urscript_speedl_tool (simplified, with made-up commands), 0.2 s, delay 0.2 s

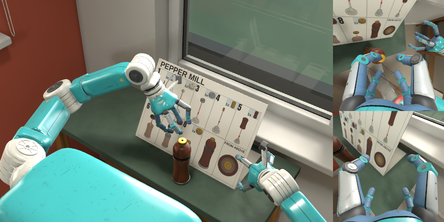R 256 967 829, -11 61 78, 75 57 -34, 104, tips 0 -59 123, 58 0 123, 0 58 123, -58 0 123. L 39 879 928, 52 83 -18, 85 -51 9, 45, tips 0 30 123, 29 0 123, 0 -29 123, -29 0 123. Camera 1121, 0 66 75, 100 0 0

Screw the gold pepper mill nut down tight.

right: speedl(in_tool([-0.098, -0.063, 0.087, 0.65, -0.22, -0.29]), a=5)
right: rq_move(44)
right: set_thumb([0.000, 0.000, 0.000])
right: set_index([0.000, 0.000, 0.000])
right: set_middle([0.000, 0.000, 0.000])
right: set_ring([0.000, 0.000, 0.000])
left: speedl(in_tool([0.010, -0.016, 0.018, 0.24, 0.39, -1.66]), a=5)
left: rq_move(162)
left: set_thumb([0.000, 0.000, 0.000])
left: set_index([0.000, 0.000, 0.000])
left: set_middle([0.000, 0.000, 0.000])
left: set_ring([0.000, 0.000, 0.000])
